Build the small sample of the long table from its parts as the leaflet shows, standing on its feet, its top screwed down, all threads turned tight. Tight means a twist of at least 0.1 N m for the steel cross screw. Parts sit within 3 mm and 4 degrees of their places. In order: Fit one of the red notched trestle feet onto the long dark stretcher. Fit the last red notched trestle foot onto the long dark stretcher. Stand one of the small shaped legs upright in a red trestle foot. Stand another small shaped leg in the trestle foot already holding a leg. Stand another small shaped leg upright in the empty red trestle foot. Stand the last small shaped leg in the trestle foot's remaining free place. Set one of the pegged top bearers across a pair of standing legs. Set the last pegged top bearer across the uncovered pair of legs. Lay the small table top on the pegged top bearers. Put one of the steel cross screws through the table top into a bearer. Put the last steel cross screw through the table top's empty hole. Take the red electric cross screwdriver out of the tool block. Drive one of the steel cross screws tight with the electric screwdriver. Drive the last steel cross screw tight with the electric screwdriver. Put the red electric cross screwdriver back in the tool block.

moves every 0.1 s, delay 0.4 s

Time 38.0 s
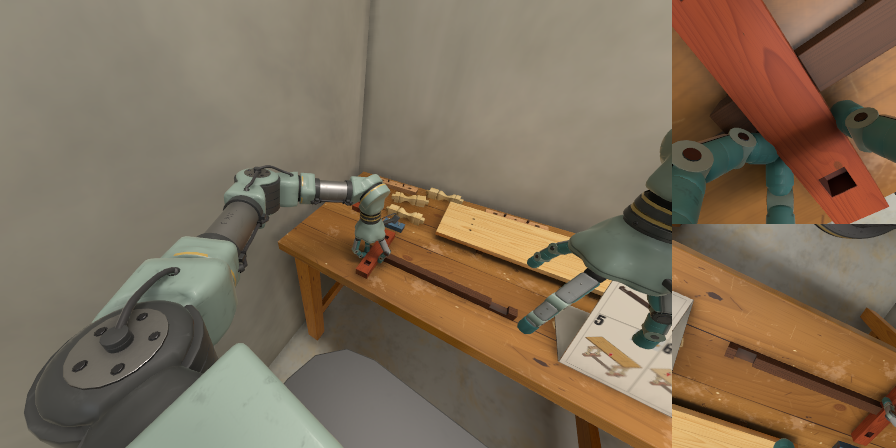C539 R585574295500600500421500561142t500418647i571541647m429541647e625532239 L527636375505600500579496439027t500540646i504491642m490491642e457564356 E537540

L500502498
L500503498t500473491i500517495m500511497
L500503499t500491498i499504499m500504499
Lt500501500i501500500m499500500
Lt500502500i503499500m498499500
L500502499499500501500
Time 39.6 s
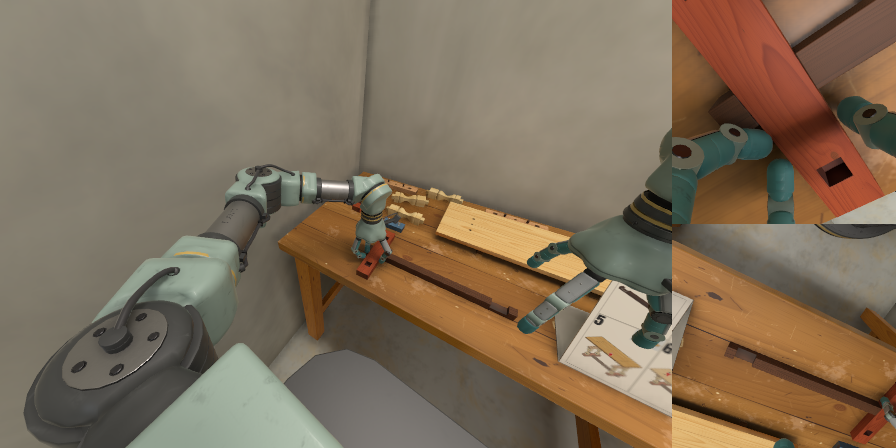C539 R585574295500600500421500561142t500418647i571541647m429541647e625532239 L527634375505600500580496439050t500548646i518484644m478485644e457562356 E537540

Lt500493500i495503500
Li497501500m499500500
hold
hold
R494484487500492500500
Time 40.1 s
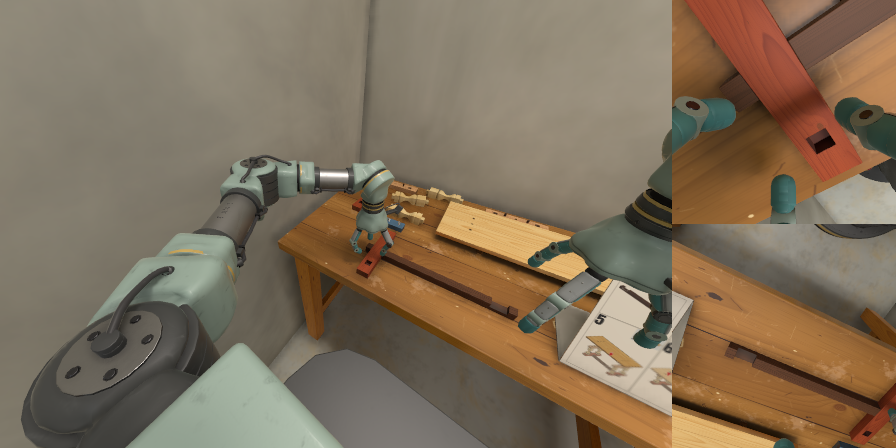C539 R585574295500600500421500561142t500418647i571541647m429541647e625531239 L527626375505600500579496439062t500541647i534480646m468481647e457559356 E537540

R488470474500484500500
R482462456501476500500
R480465444500472500500
R482475447500475500500
R488485459500482500500
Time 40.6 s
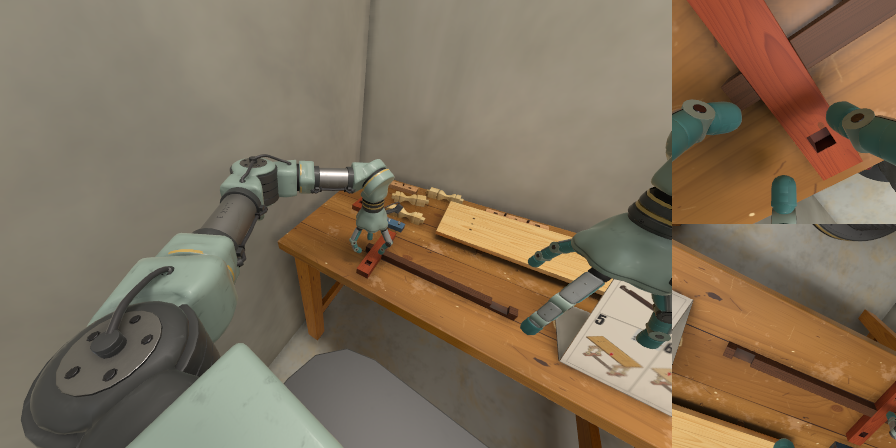C540 R584570292500600500417500555142t500418647i571541647m429541647e625529238 L527626375505600500580496440060t500538647i533481646m467481647e457559356 E537540

R493493476499490500500
R497497488
hold
hold
hold
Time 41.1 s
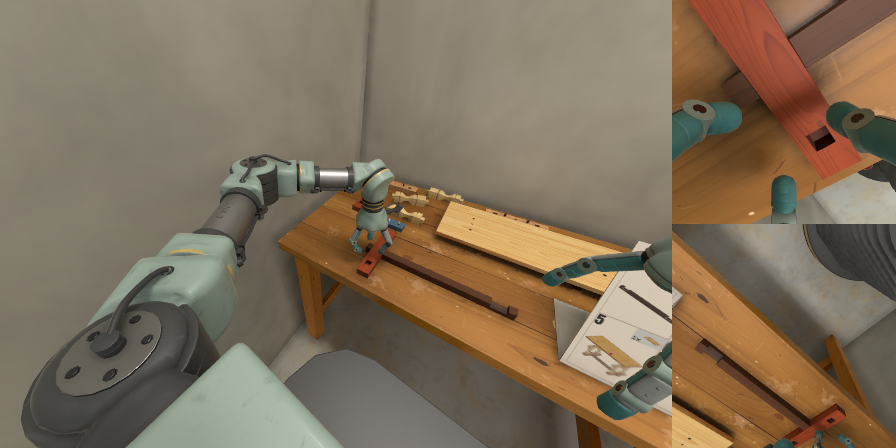C539 R578561275500600501404500528142t500418647i571541647m429541647e627522229 L527626375505600500580496440060t500538647i533481646m467481647e457559357 E537540

hold
hold
R499498498
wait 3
L495494510500498500500t500504500i504498500m496498500
L489489522500495501500t500505500m495497500
L481482541500491501500
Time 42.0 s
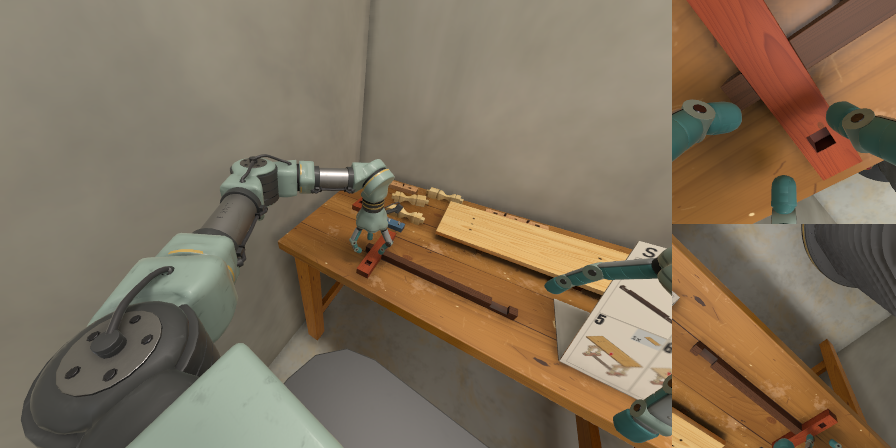C539 R577560273500600500404500527142t500418647i571541647m429541647e627522229 L527626375505600500580496440060t500538647i533481646m467481647e457559356 E537540

L475478553500488502500m498499500
L475478553500488502500
L479481544500490501500
L486487526
L493492513
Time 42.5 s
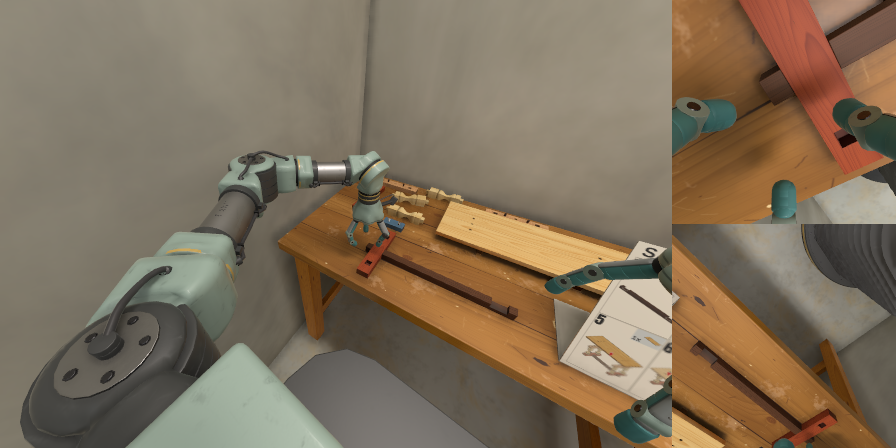C539 R577560273500600500404500527142t500418647i571541647m429541647e627522229 L522621389503600500585497448069t500543647i536479646m463479647e456556356 E537540

hold
hold
hold
hold
B502503497
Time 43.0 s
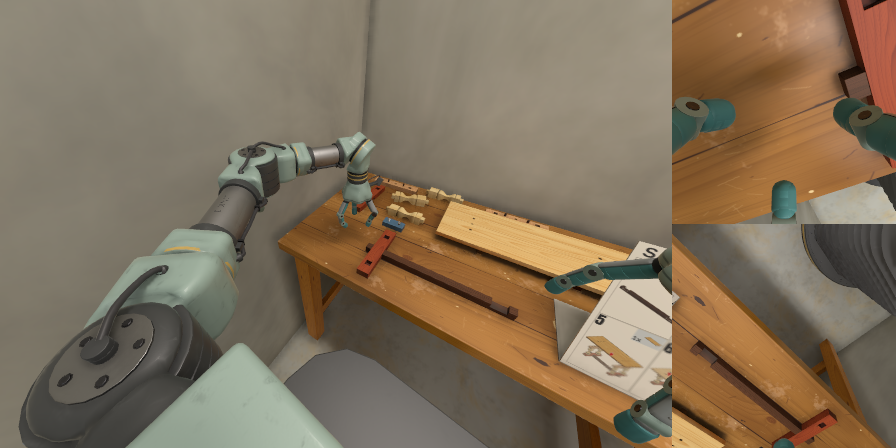C539 R577560273500600500404500527142t500418647i571541647m429541647e627522229 L517617398503600500589498454070t500543647i537479646m463479647e458553356 E537540

B507510490
B514521479
R499499503500500500500 B522531468
B529540459
B534546452
B537549448
